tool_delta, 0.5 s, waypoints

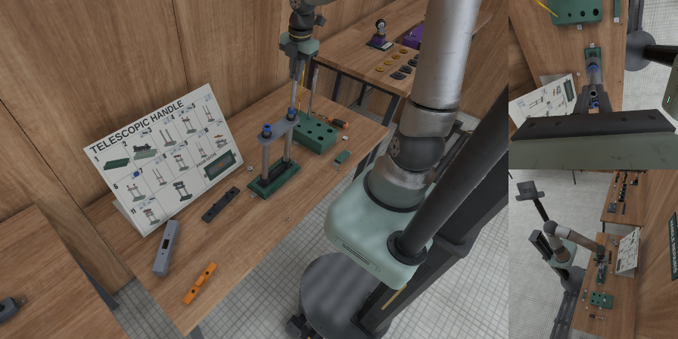R 132 508 865, 0 100 0, 72 0 -69, 14. Base. Camera 1633, 0 74 67, 100 0 0

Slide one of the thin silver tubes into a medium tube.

R500500582500500500486 B500500500
